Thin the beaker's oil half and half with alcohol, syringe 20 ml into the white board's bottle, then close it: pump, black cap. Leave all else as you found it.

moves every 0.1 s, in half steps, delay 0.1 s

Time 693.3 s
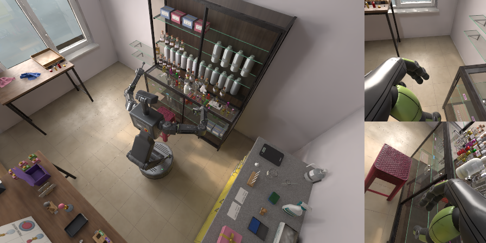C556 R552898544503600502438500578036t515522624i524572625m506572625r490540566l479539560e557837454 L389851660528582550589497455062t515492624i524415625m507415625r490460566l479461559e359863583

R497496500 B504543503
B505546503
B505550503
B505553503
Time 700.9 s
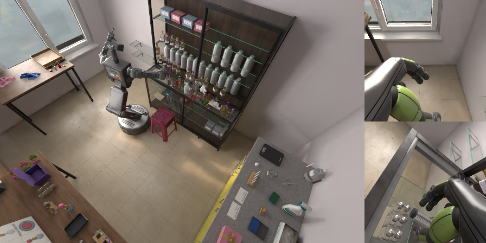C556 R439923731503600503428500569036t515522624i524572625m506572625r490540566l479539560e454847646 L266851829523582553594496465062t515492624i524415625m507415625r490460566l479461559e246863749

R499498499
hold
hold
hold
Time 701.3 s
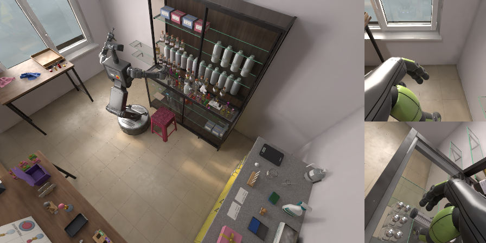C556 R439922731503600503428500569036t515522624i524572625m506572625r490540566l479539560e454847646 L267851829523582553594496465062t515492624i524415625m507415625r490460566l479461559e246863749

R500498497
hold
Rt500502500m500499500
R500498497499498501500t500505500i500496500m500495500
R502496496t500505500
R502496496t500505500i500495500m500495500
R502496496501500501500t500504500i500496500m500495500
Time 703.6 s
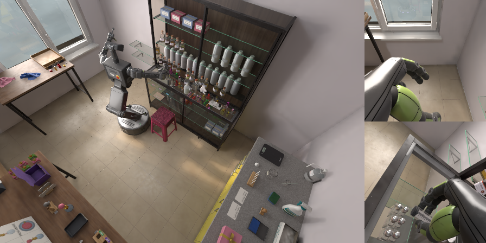C556 R437913729504600505427500568015t516532624i524562625m506562625r491540558l479539553e455844643 L267851829523582553594496465062t515492624i524415625m507415625r490460566l479461559e246863749

R426444483513490491500
R415446482516488488500r499501499l500501499
R417446497519486488500e503476489
R427444517521486487500e500478516
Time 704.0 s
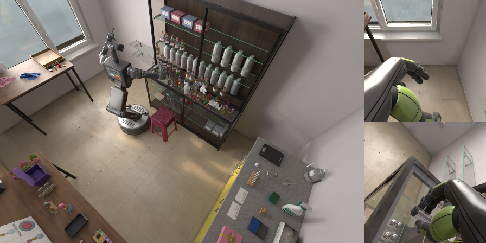C556 R421902728510598516421498562015t516532624i524562625m507562625r490541557l479540552e456839637 L266851829523582553594496465062t515492624i524415625m507415625r490460566l479461559e246863749

R441442539519486486500r500501499l500501499e499482533
R456444555518486487500e496486552
R470454551516488491500
R480468534512492492500
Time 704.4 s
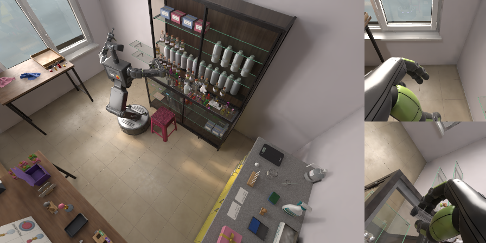C556 R412891739517594531415498553015t516532624i524562625m507562625r490542556l478541551e455836646 L266851829523582552594496465062t515492624i524415625m507415625r490460566l479461559e246863749

R491480516507496496500
hold
R501498499
hold
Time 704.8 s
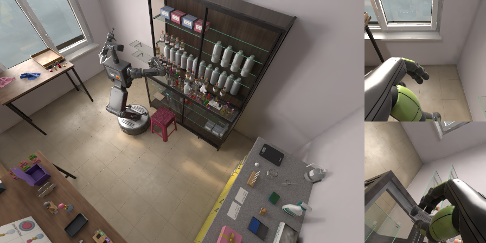C556 R410889741518592534414498552015t516532624i524562625m507562625r490542556l478541551e455835648 L266851829523582553594496465062t515492624i524415625m507415625r490460566l479461559e246863749

hold
B497501500
B489503499
B478506498
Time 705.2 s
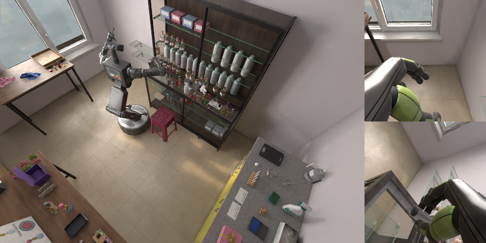C556 R410889741518592533414498552015t516532624i524562625m507562625r490542556l478541551e454835646 L266851829523582552594496465062t515492624i524415625m507415625r490460566l479461559e245863748

R495494491501500499500 B467508498
B457511498
B449513497
B443515496
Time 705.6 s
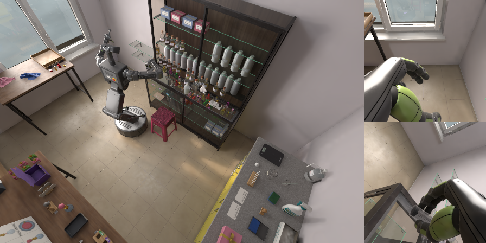C556 R396889723519592534415498552015t516532624i524562625m507562625r490542556l478541551e442835631 L252850812523582553593496464062t515492624i524415625m507415625r490460566l479461559e233863735

B439516495
B437517495
B437517496
B439516496
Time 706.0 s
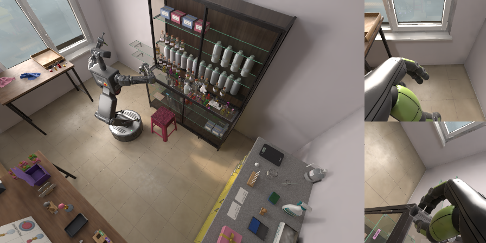C556 R380889703519592534416498553015t516532624i524562625m507562625r490542556l478541551e422835609 L238851794524582552593496463062t515492624i524415625m507415625r490460566l479461559e215863715

B443515496
B449513496
B456511497
B465509498
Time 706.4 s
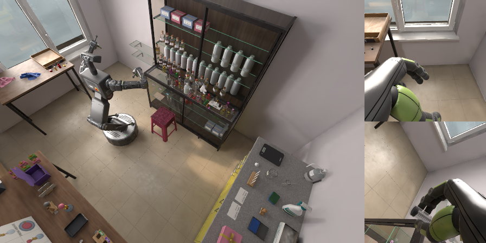C556 R364889685520592533416498554015t516532624i524562625m507562625r490542556l478541551e406835590 L223851777525582552592496462062t515492624i524415625m507415625r490460566l479461559e201863699

B475507499
B485504499
hold
B500496500
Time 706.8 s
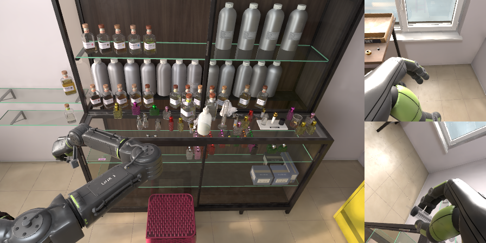C539 R386689414495592539400498491015t516532624i524562625m507562625r490542556l478541551e477636366 L218652399487582556596496527062t515492624i524415625m507415625r490460566l479461559e249664324

B501491500
B499486499
B498482499
B497477499
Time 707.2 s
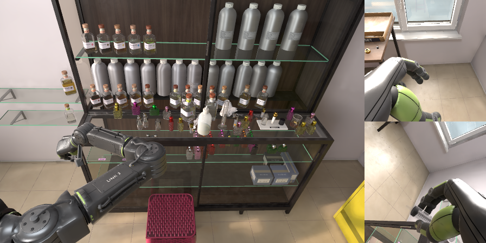C539 R392690416495592538400498491015t516532624i524562625m507562625r490542556l478541551e483636367 L224652402488582556596496527062t515492624i524415625m507415625r490460566l479461559e254664325

B497472498
B497467498
B497463498
B497459498
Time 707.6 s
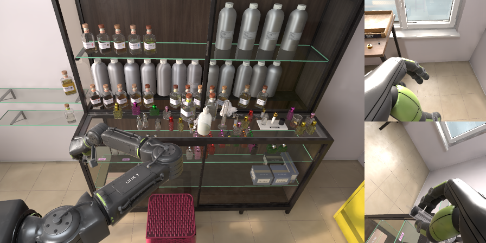C539 R406690417495592538400498491015t516532624i524562625m507562625r490542556l478541551e498636367 L238652403488582556596496526062t515492624i524415625m507415625r490460566l479461559e269664327

B497455498
B496452497
B495448497
B495445497
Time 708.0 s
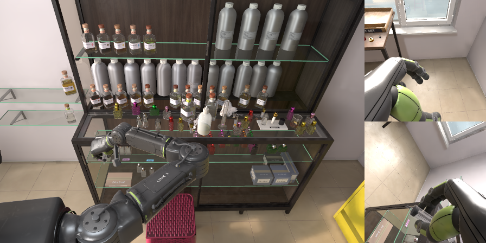C539 R431690418496592538400498492015t516532624i524562625m507562625r490542556l478541551e519636368 L263652406488582556597496526062t515492624i524415625m507415625r490460566l479461559e290664329

B495442497
B495439497
B495437497
R502498498 B495435496
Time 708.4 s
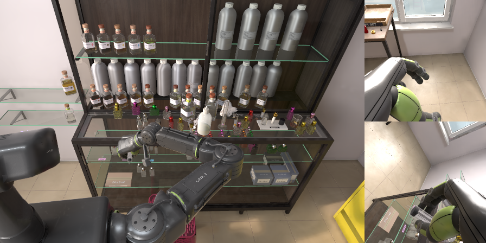C539 R460690420496592538400498493015t516532624i524562625m507562625r490542556l478541551e547636368 L292652409489582556597496525062t515492624i524415625m507415625r490460566l479461559e317664332

B494433496
B494431496
B494431497
B494430496
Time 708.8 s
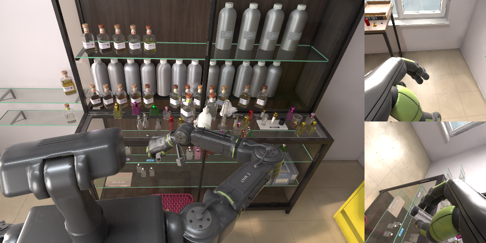C539 R488690421496592539400498494015t516532624i524562625m507562625r490542556l478541551e577636369 L320652412489582556597496524062t515492624i524415625m507415625r490460566l479461559e347664335

B494430496
B494430496
B494430497
B494431497
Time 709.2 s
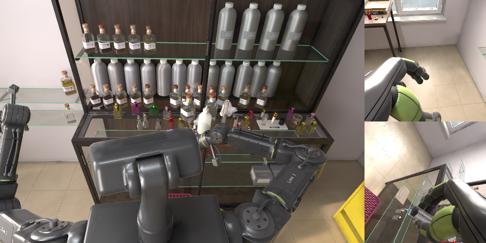C539 R524690422497592539400498496015t516532624i524562625m507562625r490542556l478541551e609636369 L356652415490582556597496523062t515492624i524415625m507415625r490460566l479461559e379664337

B494432496
B494433496
B494435496
B495438497
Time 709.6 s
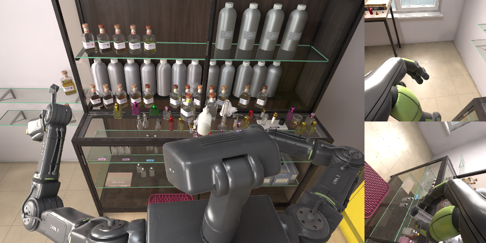C539 R555690422497592539400498497015t516532624i524562625m507562625r490542556l478541551e640636368 L387652417491582557598496521062t515492624i524415625m507415625r490460566l479461559e409664339

B495440497
B495442497
B495445497
B496449497
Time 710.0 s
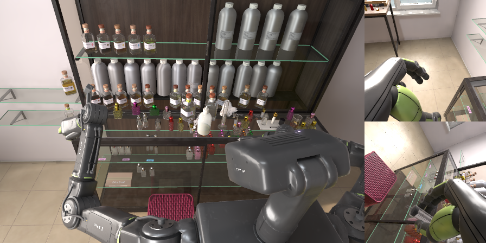C539 R578690422497592539400498498015t516532624i524562625m507562625r490542556l478541551e666636367 L410652419491582557598496521062t515492624i524415625m507415625r490460566l479461559e435664341

B496452497
Rt503521493m499488495r500501500l500501500 B496456498
B497460498
B497464498
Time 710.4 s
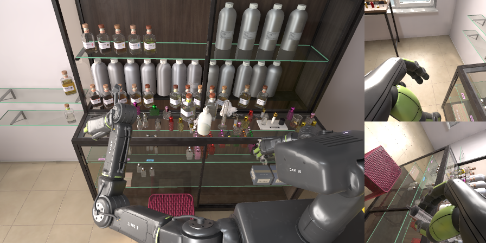C539 R599690422497592539400498498015t517532624i524562625m507561625r490543556l478542551e686636367 L431651420491582557598497520062t515492624i524415625m507415625r490460566l479461559e455664342

B497468498
B498473499
B498478499
B498482499
